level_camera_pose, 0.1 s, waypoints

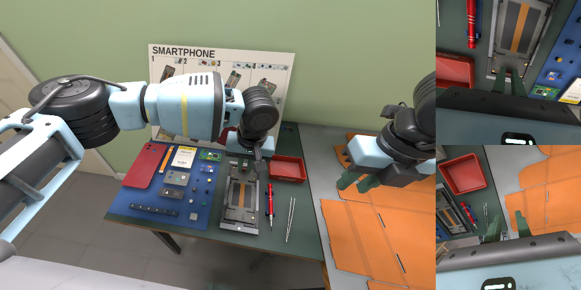R 284 324 173, 0 100 0, 99 0 -17, 30. L 77 414 275, 0 100 0, -99 0 17, 13. Base. Head 9 49. Camera 442, 0 75 66, 100 0 0
R571581293500600500599500483030 L519604319500600500401500517013 B500500500 E500500

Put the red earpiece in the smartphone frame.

L519605319500600500401500517009 E504497
